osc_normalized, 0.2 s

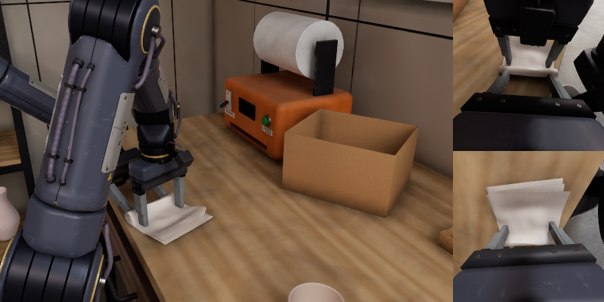R 402 -186 894, 0 -1 -100, -92 39 0, 86. L 422 -137 897, -33 -78 -53, -92 39 0, 80. Camera -334 -585 1383, 87 30 -40, 33 -94 0

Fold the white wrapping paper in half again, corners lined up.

[0.009, 0.017, 0.000, 0.000, 0.000, 0.000, -0.56, 0.000, 0.000, 0.000, 0.000, 0.000, 0.000, -0.46]
